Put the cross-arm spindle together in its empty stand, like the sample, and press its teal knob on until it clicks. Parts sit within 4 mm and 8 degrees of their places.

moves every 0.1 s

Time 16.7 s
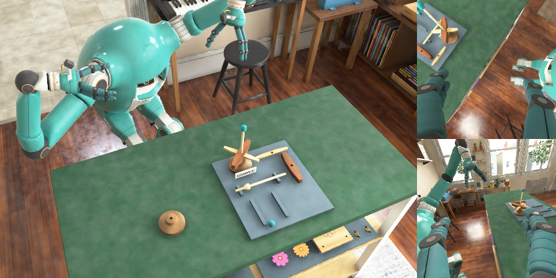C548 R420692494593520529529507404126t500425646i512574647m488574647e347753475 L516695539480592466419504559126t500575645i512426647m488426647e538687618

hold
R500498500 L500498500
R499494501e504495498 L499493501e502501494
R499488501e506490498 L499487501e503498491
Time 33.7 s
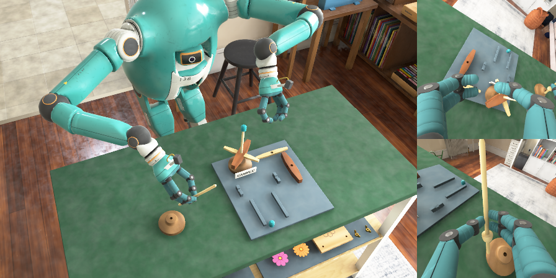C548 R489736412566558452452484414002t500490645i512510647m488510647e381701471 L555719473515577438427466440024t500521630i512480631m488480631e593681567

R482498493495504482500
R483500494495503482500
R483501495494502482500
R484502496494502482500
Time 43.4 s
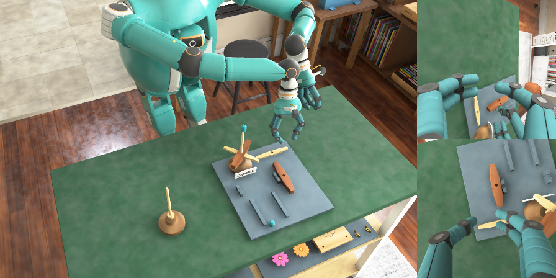C548 R569736473509594466402502480032t500475646i512524647m488524647e489676494 L594730499534579449517441421024t500521630i512480631m488480631e594695601

hold
R498501498500499498500
R494504495500498496500
R489511490500498495500
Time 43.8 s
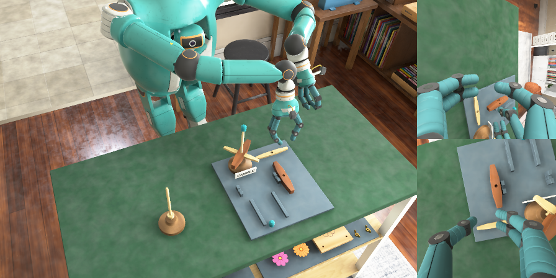C548 R567738471513593467403505478032t500475646i512524647m488524647e486676491 L594730500534579448517441421024t500521630i512480631m488480631e594695601

R486518486499498495500
R486521484499499499500
R488520483500501503500
R492515486501502505500
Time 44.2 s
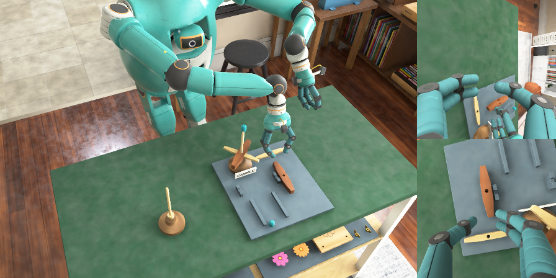C548 R561747464512593466403505478032t500475646i512524647m488524647e480681485 L594730499534579448517441421024t500521630i512480631m488480631e594695601

R495509491501501505500
R497504495500501503500
R498502497
R499501499500500501500
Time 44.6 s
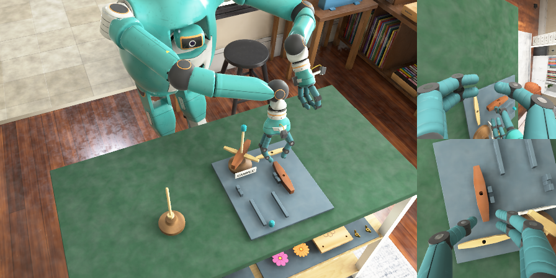C548 R560749462508594467402501479032t500475646i512524647m488524647e482682486 L594729500534579448517441421024t500521630i512480631m488480631e594695601

hold
hold
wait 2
R502507499501501499500
R504515498
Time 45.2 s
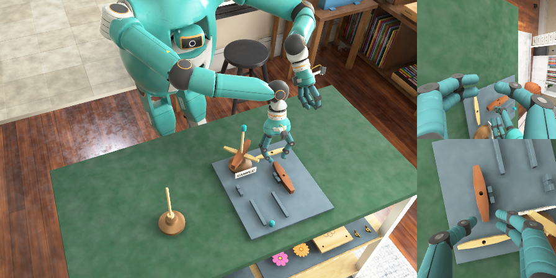C548 R560750462508594467402501479032t500475646i512524647m488524647e482683487 L594729500534579448517441421024t500521630i512480631m488480631e594695601

R503516497
R502512496500501499500
R501511496
R500510496
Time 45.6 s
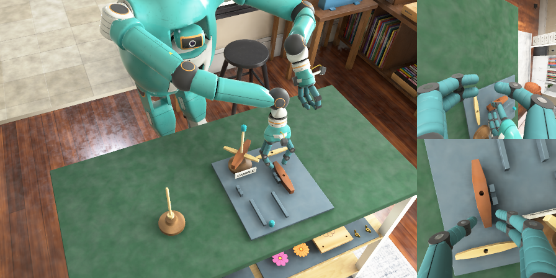C548 R561756460508594468402502481032t500475646i512524647m488524647e484686490 L594729500534579448517441421024t500521630i512480631m488480631e594695601

R501506498
hold
R500500500
Rt500505500i500495500m500495500
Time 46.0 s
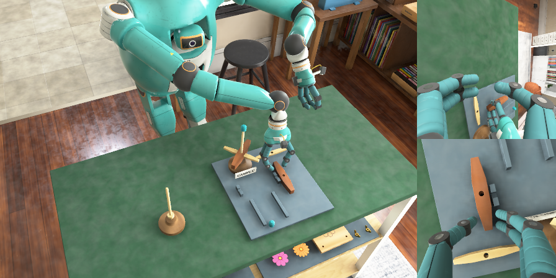C548 R561758460509594468402502481032t500475646i512524647m488524647e484687491 L594729500534579448517441421024t500521630i512480631m488480631e594695601

Rt500506500m500494500
Rt500506500i500494500m500494500
Rt500506500i500494500m500494500
Rt500506500i500494500m500494500
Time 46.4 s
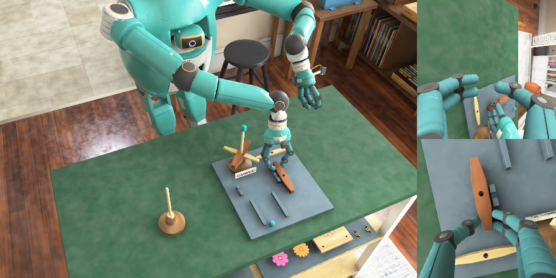C548 R561758460509594468402502481018t500482646i512517647m488517647e484687491 L594729500534579448517441421024t500521630i512480631m488480631e594695601

Rt500506500i500494500m500494500
Rt500505498i500496499m500496499
Rt500513494i500491496m500491496
Rt500520490i500485493m500485493
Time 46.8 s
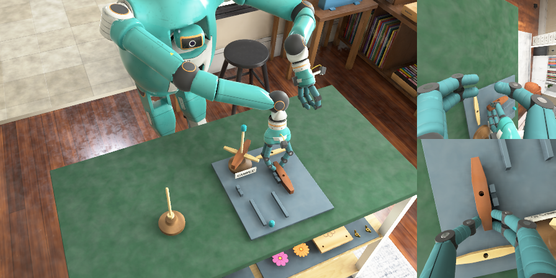C548 R561758460509594468402502481014t500484646i512516647m488515647e484687491 L594729500534579448517441421024t500521630i512480631m488480631e594695601

Rt500522489i500483492m500484492
Ri500482493m500483493
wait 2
R500494500
R500488500 L499501499
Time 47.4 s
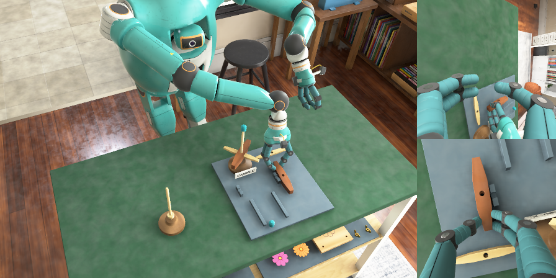C548 R561757460509594468402502481013t500485645i512516647m488515646e484687491 L594730499534579448517441421024t500521630i512480631m488480631e594695601

R500482500 L494505496502500501500
R499478501500499498500 L488512493504500503500
R497475506500498493500 L481519489505500504500
R494475512499496489500 L476524486507500505500
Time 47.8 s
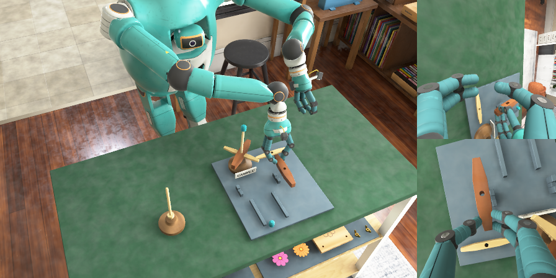C548 R561747461514594467402507479013t500485645i512516647m488515646e479682484 L589735497531582452519446418024t500521630i512480631m488480631e592697595

R488475518499495487500 L473525483509500507500
R482474523500495486500 L473524481511500508500
R476473526500495487500 L477523481512500509500
R471473527500496487500 L481519481513500509500
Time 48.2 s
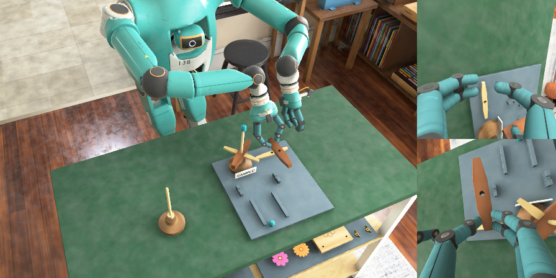C548 R554735470535588467408526472013t500485645i512516647m488515646e462677471 L578746489520592466525462411024t500521630i512480631m488480631e585700580

R468476525500496488500 L484515483514500509500
R467479520500496489500 L487513484515500509500
R471485513500496491500 L489511486514500508500
R479491508500497493500 L491509488513500507500
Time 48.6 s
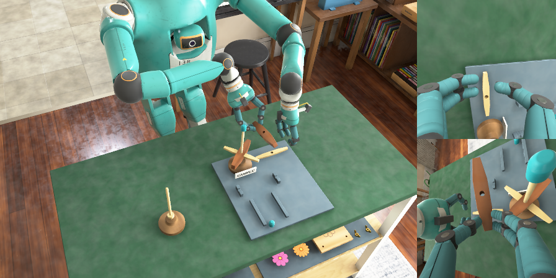C548 R540726479551580469415541466013t500485645i512516647m488515646e444675464 L571752482507599488528486405024t500521630i512480631m488480631e575698564

R488496504501498496500 L494507492510499506500
L497504495506499504500
R500500501500500500500 L499502497503500502500
L500501499502500500500
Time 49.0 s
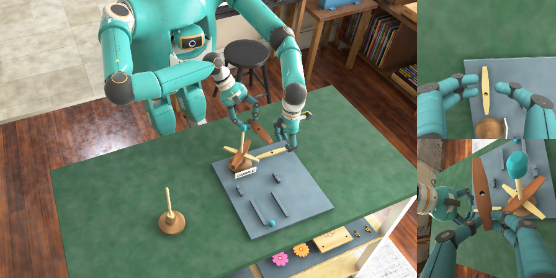C548 R537724480555578470418545465013t500485645i512516647m488515646e439676463 L569754480500600499529499404024t500521630i512480631m488480631e568695555

R500500500 L500500500501500500500
hold
hold
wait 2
L499508501
